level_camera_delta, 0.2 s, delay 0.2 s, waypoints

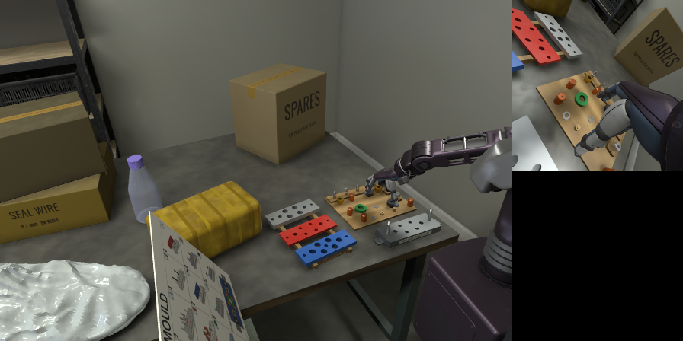R 336 669 903, 0 100 0, -65 0 76, 81, tips 13 -11 103, 20 87 105, 5 90 105, -8 33 56, -18 33 51. Base. Camera 741, -4 52 85, 100 7 0

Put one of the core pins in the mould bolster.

R495490515500507499473t500517503i500491502m500489501r500500500l500500498 B500500500
